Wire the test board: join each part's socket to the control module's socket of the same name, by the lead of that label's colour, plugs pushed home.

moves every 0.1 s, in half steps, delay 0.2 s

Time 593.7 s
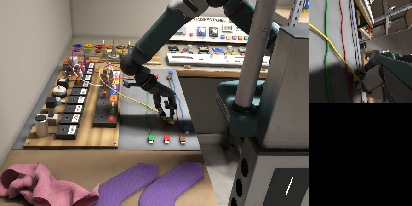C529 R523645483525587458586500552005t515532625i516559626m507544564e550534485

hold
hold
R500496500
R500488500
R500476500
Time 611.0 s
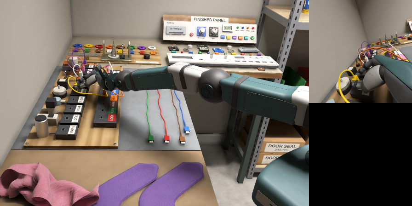C529 R434638520412548497495496600005t518531625i521558626m507545563e549592440

R501514502
hold
hold
hold
hold
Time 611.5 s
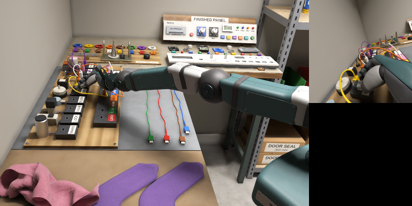C529 R434638520412548498495496600005t516532625i517558626m507545563e549593440

R501506502499500498500t499512496i501488496
R499500503t500501500i500499500
R499500503t500498500i500502500
R501500502t500496500i500504500
Rt500494499i500509499m500500502
R501498502t499495499i499508499m500497504
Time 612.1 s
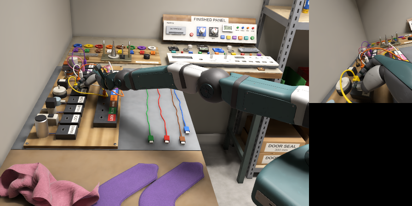C529 R433638520413549497495497600009t516529625i516560626m507545563e549592440

R500490500t499499500i499504500m499499507
R497484499m499500506
R497480499t500502500i500499500m500500506
R497482499m500500505
R497486499m500500502
